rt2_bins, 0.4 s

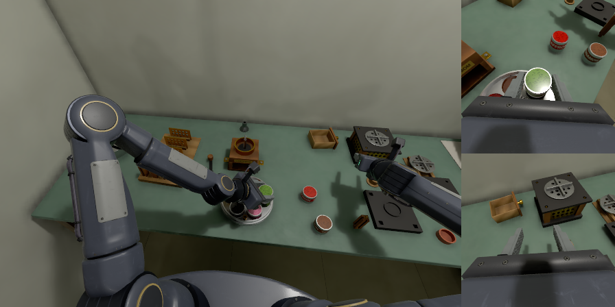R 587 -413 128, 81 -15 -57, -18 -98 0, 57. L 437 -62 84, 44 -63 -65, -82 -57 0, 51. Base. Head 7 49. Camera 50 7 720, 64 8 -76, 12 -99 0

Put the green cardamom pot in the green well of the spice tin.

0 128 128 128 128 128 128 123 128 128 106 128 128 128 150 128 128 128 128 128
